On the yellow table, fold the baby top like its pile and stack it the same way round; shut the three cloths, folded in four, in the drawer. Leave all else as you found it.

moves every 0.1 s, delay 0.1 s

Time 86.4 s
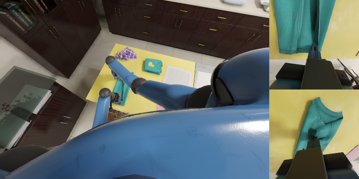C566 R473701368526596491593477529003e508627314 L472702312530595503592472474003e445651231

hold
hold
hold
R500501500500500499500
R499501500500500500504 L500501500500500501505
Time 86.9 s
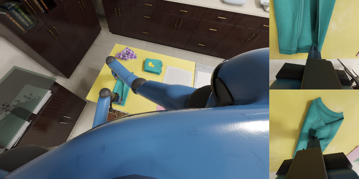C566 R473701368526596492593478529003e508627313 L472702313530595503593472474003e445651231

R498501500501500502500 L498501500501500502500
R497501499502500505510 L497501501501500505510
R495501499502500507500 L495502501501500507500
R495501498502500508507 L495501502502500508514
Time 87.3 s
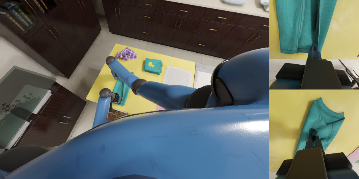C566 R473701368523597493594480529013e510629312 L471702313526597504594476474006e445651231

R495501498503500509500 L495501501502499509500
R493501498503500509500 L494501502502499509500
R490500497502500507500 L492501502501500508500
R488500496502500506500 L491500503501500507500
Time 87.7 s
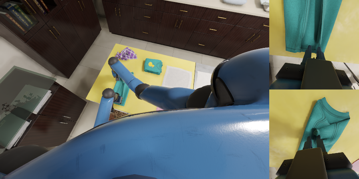C566 R470701367510599497596491528020e514634307 L469702313513599507596489474020e444651231

R487500497502500506500 L490500503501500507500
R489500497501500505500 L492499503500500505500
R494498498 L495498502
R498496499 L497496501500500501500
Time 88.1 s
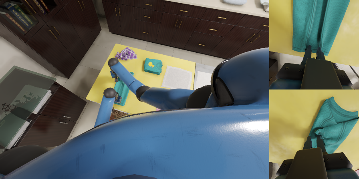C566 R465700366501600500596499528020e515636305 L465702315504600508597498474020e445651233

R499494499 L498493501
R499491499 L499490501
R499489499 L499488501
R499487499 L499487501
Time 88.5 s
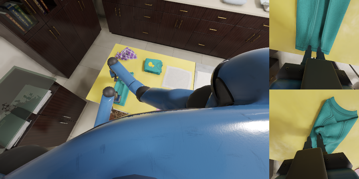C566 R464697366501600500596499528020e515636305 L464699315503600508597499474020e445651233

R499486499 L499486501
R500488500 L500487500
R500491500 L500489500
R500494500 L500493500
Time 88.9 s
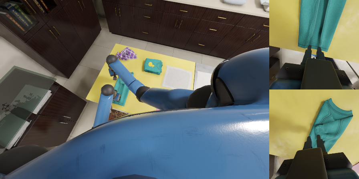C566 R464691365501600500596499528020e515636304 L463692316503600508597499474020e445651234

hold
R500500500
hold
hold
B500501497
